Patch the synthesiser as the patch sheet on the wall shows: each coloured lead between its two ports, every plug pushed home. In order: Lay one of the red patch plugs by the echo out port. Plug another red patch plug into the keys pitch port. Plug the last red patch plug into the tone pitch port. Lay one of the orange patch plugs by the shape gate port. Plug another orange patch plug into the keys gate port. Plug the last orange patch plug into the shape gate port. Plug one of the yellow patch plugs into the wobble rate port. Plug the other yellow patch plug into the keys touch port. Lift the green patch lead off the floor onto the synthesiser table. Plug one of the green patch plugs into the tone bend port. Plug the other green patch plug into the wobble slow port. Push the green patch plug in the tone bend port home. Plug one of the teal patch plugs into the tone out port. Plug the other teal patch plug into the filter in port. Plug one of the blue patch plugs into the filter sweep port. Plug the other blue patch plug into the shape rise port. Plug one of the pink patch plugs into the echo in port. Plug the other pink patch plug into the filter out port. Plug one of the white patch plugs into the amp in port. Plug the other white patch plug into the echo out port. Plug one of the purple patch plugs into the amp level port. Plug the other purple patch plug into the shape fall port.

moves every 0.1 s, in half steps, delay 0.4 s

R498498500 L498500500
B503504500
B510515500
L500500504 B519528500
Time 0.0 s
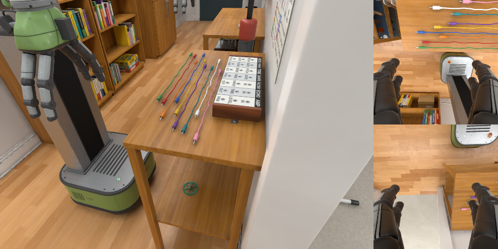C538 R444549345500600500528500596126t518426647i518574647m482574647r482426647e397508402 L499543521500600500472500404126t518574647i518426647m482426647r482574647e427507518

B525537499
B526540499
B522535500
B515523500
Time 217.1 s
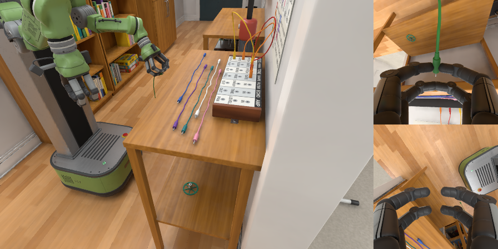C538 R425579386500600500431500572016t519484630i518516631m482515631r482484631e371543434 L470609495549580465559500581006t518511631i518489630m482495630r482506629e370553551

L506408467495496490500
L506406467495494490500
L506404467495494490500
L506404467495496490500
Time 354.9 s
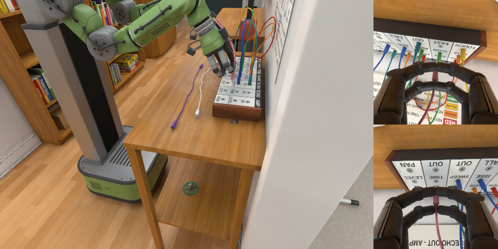C538 R537576418551585485528501596000t519495631i518504631m482509631r482492631e434552435 L541573479569564466531516594000t518506632i518495632m482492630r482504629e429547532

R508510497 Lt500488492i500519487m500513492
R502504500 Lt500488491i500520486m500514491r500487491
Lt500487491i500520485r500486490
Li500521485m500515491
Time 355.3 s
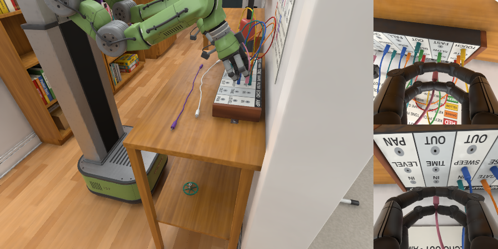C538 R548578414551585485528501596000t519495631i518504631m482509631r482492631e443548433 L541573479569564466531516594000t518506631i518496632m482492629r482503629e429547532

Lt500486490i500522484m500516490r500485489
Li500522483m500516489r500484488
Lt500485489i500523482m500517488
Lr500483487
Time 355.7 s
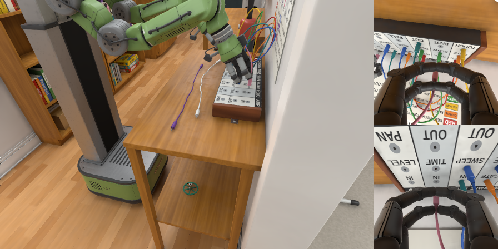C538 R549580414551585485528501596000t519495631i518504631m482509631r482492631e444548433 L541573479569564466531516594000t518506631i518496632m482492629r482503629e429547532

R498500500 Li500524481m500518487
R498506500500500498500 Lt500484488i500525480m500519486r500482486
R498512500500500496500 Lr500481486
R498514500 Lt500483487i500526479m500520485r500481485
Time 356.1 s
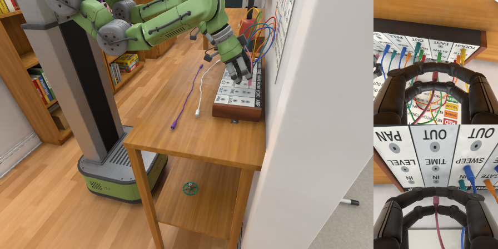C538 R549580414551585485528501596000t519495631i518504631m482509631r482492631e443548433 L541573479569564466531516594000t518505631i518496632m482492629r482503629e429547532

R498512500 Li500526478m500521485r500480484
R498508500 Lt500482486i500527477m500521484r500479483
R498508500 Lm500522484
R498510502 Li500528476m500522483r500478482
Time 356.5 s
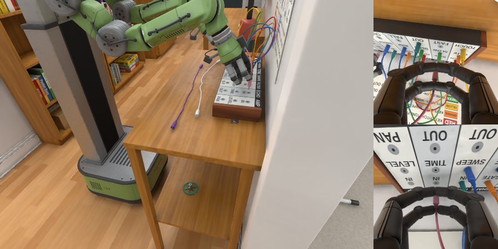C538 R549581414552584485527501596000t519495631i518504631m482509631r482492631e442549433 L541573479569564466531516594000t518505631i518496632m482492629r482503629e429547532

R498510500 Lt500481485i500529475m500523482r500478481
R498510500 Lt500481484i500529474m500523481r500477480
R496510500 Lm500524481
Lt500480483i500530472m500524480r500476479
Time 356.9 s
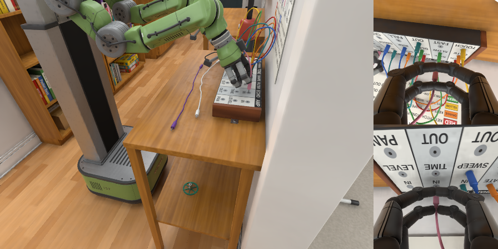C538 R549584414553584485528500596000t519495631i518504631m482509631r482492631e442549433 L541573479569564466531516594000t518505631i518496632m482492629r482503629e429547532

Li500530472
R498508500 Lt500480484i500530473
hold
hold
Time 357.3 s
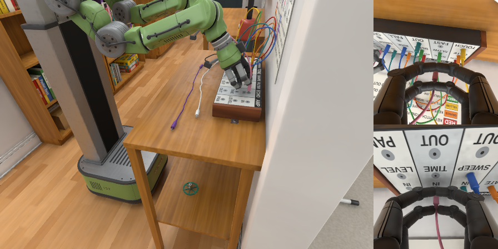C538 R549585414553583484527500596000t519495631i518504631m482509631r482491631e442550433 L541573480569564466531516594000t518505631i518496632m482492629r482503629e429547532

hold
R496514500
R496522500
R498524500
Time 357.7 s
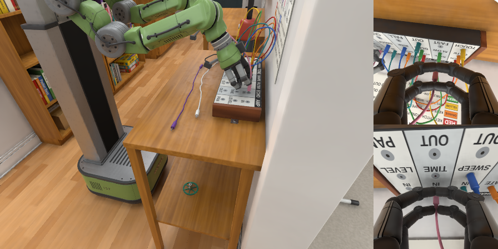C538 R550585414553583484528500596000t519495631i518504631m482509631r482491631e442550433 L541573480569564466531516594000t518505631i518496632m482492629r482503629e429547532

R496532500
R494534501
R494532501m500472478
R492530501
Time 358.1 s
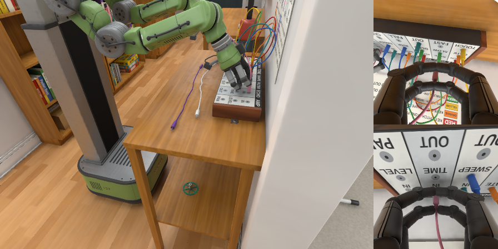C538 R550586414553583484528500596000t519495631i518504631m482509631r482491631e441550433 L541573480569564466531516594000t518505631i518496632m482492629r482503629e429547532

R490528501
R492520501
R494510501
R496504500 L500498500
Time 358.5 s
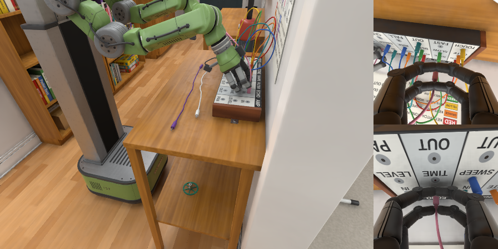C538 R550588414554582484528500596000t519495631i518504631m482509630r482491630e441550433 L541573480569564466531516594000t518505631i518496632m482492629r482503629e429547532

R496500500
hold
Rm500472477
hold
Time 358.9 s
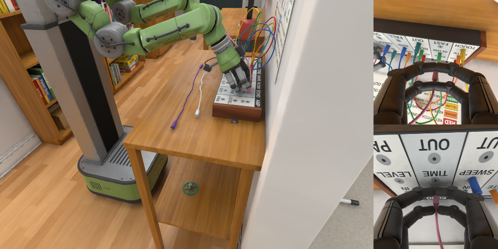C538 R550588414554583484527500596000t519495631i518504631m482509630r482491630e441550433 L541573480569564466531516594000t518505631i518496632m482492629r482503629e429547532

hold
hold
hold
hold
hold
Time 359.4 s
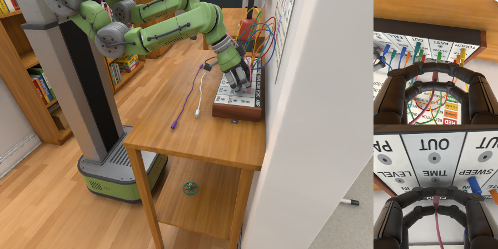C538 R550587414553584485528500596000t519495631i518504631m482509631r482492631e441550433 L541573480569564466531516594000t518505631i518496632m482492629r482503629e429547532

hold
hold
hold
hold
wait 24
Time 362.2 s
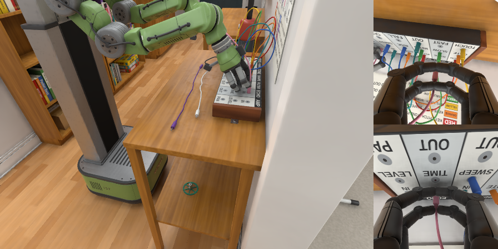C538 R550587414553584485528500596000t519495631i518504631m482509631r482492631e441550433 L541573480569564466531516594000t518505631i518496632m482492629r482503629e429547532

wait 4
Rt499517486i500474477m500475480r500525480
Rt499506493i500487489m500486490r500514490
Rt500494499i500505497m500501498r500499498
Rt500489501i500512500m500507500r500493500
Rt500491502i500511501m500508500r500491500
R498498500t500494501m500508501
Rm500505501r500497501
hold
R496494500i500501500r500501500 L489498495500500502500
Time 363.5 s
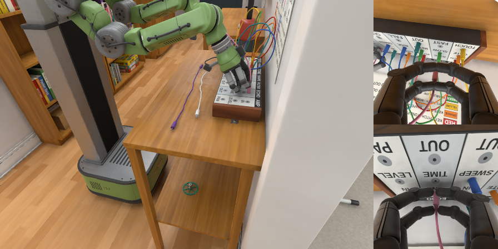C538 R549588414552584485528500596007t518488630i518511630m482512630r482489630e441550433 L541573480568564466531516594000t518505631i518496632m482492629r482503629e429547532

R490486503m500501500 L474498485503500506500
R477478507 L465498472505500510500
R459474512m500500499 L461496460507500513500
R441474516m500499500 L467496451508500517500
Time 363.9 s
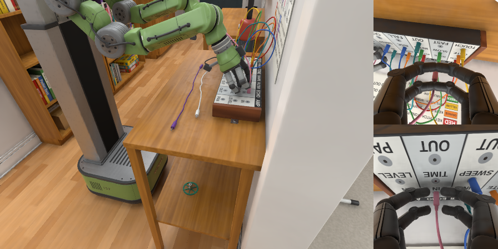C538 R549588414552584485528500596015t519484631i518515631m482518631r482484631e441550433 L541573479568565466531516594000t518505631i518496632m482492629r482503629e429547532

R424476520m500498500 L474496446508500519500
R413482517498496502500m500498500 L480496442510502519500
R412492508497488506500 L480494442510502519500
R418508487493476513500 L480494442508502519500
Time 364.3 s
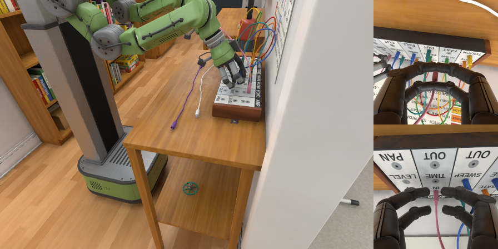C538 R543583416553584485527500596016t519484631i518516631m482518630r482484631e437552434 L534573473563571469530515594000t518505631i518496632m482492629r482503629e429546532

R425526462488460521500 L482494442508500517500
R437540442483448526500 L482496442508500517500
R446548429481440530500 L482496444508502519500
R454546431483444528500 L486496443508502519500
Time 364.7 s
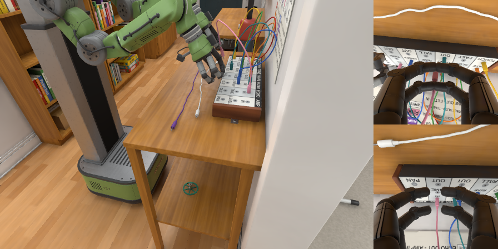C538 R525580419551585486521503598016t519484631i518516631m482517631r482484631e423556436 L529572460552581474528512595000t518505631i518496632m482492629r482503629e437542525

R464536444486454524500 L492496443508502517500
R474526465490468517500 L502500447508500515500
R488510485 L513504456505500513500
L525508469
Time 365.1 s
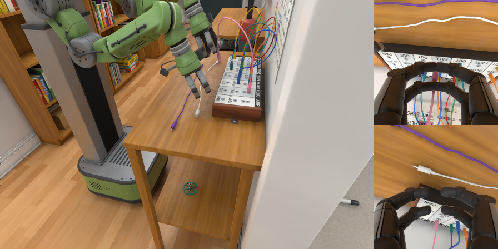C538 R511590406538592493480515597016t519484631i518516631m482516630r482484631e418557433 L525572448541589480527509596000t518505631i518496632m482492629r482503629e446537515

R498498502498500500500 L530514483500500504500
L527516491
L520516496
L510512499
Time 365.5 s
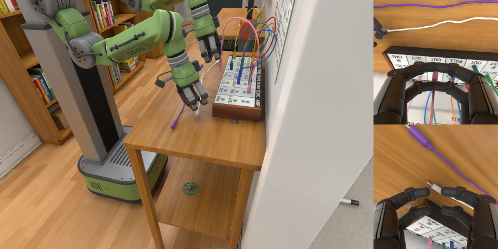C538 R507594399530595495461518590016t519484631i518516631m482516630r482484631e419556430 L526573437531594485527507596000t518505631i518496632m482492629r482503629e454530503

hold
hold
hold
R500498502
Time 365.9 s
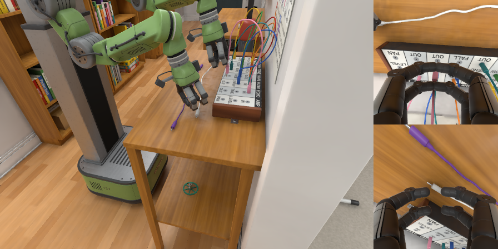C538 R507594399530595494461518590016t519484631i518516631m482516630r482484631e419556430 L532577434529594485526507596000t518505631i518496632m482492629r482503629e460528499

hold
hold
hold
hold
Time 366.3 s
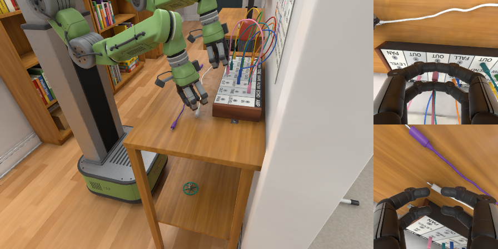C538 R507594399530595494461518590016t519484631i518516631m482516630r482484631e419556430 L532577434530594485527507596000t518505631i518496632m482492629r482503629e460528499

hold
hold
hold
hold
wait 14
